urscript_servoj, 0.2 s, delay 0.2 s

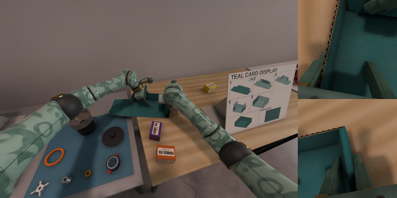R joints 61 6 -50 84 48 -105 -103, 644 -31 34, 57 4 -82, 9 -100 1, 20. L joints 82 22 -73 63 -114 77 -76, 657 82 22, 15 -47 -87, -99 -7 -13, 62. Torso joints 236. Base. Head 9 43. Camera 192 12 475, 72 11 -68, 15 -99 0
servoj([1.0599, 0.0962, -0.8652, 1.4703, 0.8445, -1.8366, -1.7999]) # right
rq_move(208) # right
servoj([1.4309, 0.3890, -1.2656, 1.0917, -1.9975, 1.3445, -1.3300]) # left
rq_move(112) # left
set_torso([0.236])
set_base([0.000, 0.000, 0.0000])
set_head([0.1492, 0.7511])

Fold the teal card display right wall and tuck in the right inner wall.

servoj([1.0466, 0.1026, -0.8315, 1.4863, 0.8477, -1.8503, -1.8230]) # right
rq_move(242) # right
servoj([1.4182, 0.3851, -1.2677, 1.0923, -2.0055, 1.3268, -1.3212]) # left
rq_move(111) # left
set_base([0.000, 0.000, 0.0003])
set_head([0.1482, 0.7504])
